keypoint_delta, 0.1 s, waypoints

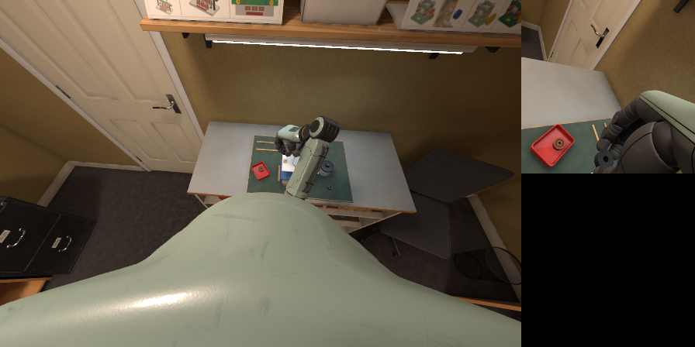R 109 644 464, 0 100 0, -61 0 79, 18, tips 19 37 148, 31 74 150, 8 74 150, -13 51 67. Camera 915, 0 88 47, 100 0 0

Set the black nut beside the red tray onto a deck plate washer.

R519542518496501513505501484t501513496i499493498m500493497r500500500
